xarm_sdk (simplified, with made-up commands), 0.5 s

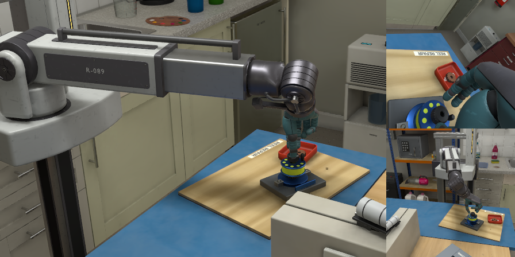R 589 293 109, 2 0 -100, -50 87 -1, 33, tips 15 24 122, 24 71 123, 6 71 122, -9 31 78, -18 32 71. Camera 1248 -819 751, -59 69 -41, 77 63 -6
arm.set_servo_cartesian([589.4, 293.5, 109.1, -179.2, 0.9, -150.2])
arm.set_gripper_position(300)
arm.move_thumb(14.8, 23.5, 121.9)
arm.move_index(24.0, 71.3, 123.0)
arm.move_middle(5.9, 71.4, 122.4)
arm.move_ring(-8.6, 31.5, 78.3)
arm.move_little(-18.2, 32.0, 70.6)

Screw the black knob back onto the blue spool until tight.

arm.set_servo_cartesian([589.3, 292.7, 91.7, -179.4, 0.1, -138.1])
arm.set_gripper_position(155)
arm.move_thumb(14.9, 31.9, 121.9)
arm.move_index(24.0, 63.5, 123.1)
arm.move_middle(5.9, 63.5, 122.4)
arm.move_ring(-8.6, 31.3, 77.9)
arm.move_little(-18.2, 31.8, 70.3)
